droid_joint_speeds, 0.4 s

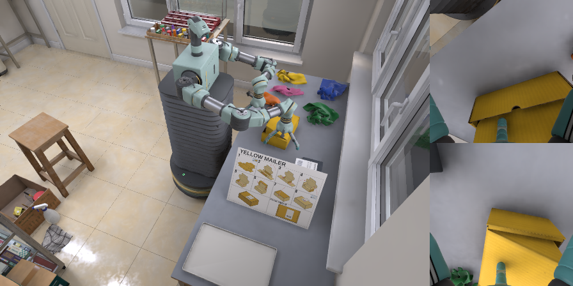R joints 89 24 -96 76 118 -102 -69, 594 -152 850, 4 -6 -100, -89 45 -6, 142, tips 0 -103 132, 89 52 133, -90 51 133. L joints 70 19 -78 117 119 -128 46, 398 31 831, 3 -1 -100, 5 100 -1, 142, tips 0 102 133, 88 -51 134, -89 -50 134. Torso joints 306. Base. Camera 650 -1278 2036, -26 61 -75, 93 36 -3

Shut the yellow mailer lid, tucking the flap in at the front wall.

[0.01, 0.03, -0.07, 0.22, 0.02, -0.01, 0.23, 0.00, 0.000, 0.000, 0.000, 0.000, 0.000, 0.000, 0.000, 0.000, 0.000, 0.04, 0.24, 0.04, 0.23, 0.11, -0.01, -0.24, 0.00, 0.000, 0.000, 0.000, 0.000, 0.000, 0.000, 0.006, -0.001, 0.003, 0.000, 0.000, 0.000, 0.000]
